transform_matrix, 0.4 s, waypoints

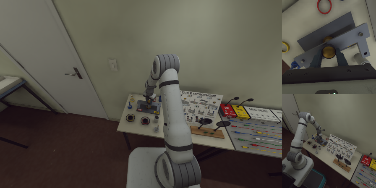R 603 75 113, 3 -2 -100, -54 -84 0, 36. Base. Camera 4 151 848, 69 0 -72, 1 -100 0
matrix: 0.841 -0.541 0.029 0.603 -0.540 -0.841 -0.024 0.075 0.038 0.005 -0.999 0.113; gripper: 0.036
base: 0.000 0.000 0.000

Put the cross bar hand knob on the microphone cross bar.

matrix: 0.012 -1.000 0.002 0.607 -1.000 -0.012 -0.023 0.078 0.023 -0.001 -1.000 0.110; gripper: 0.033
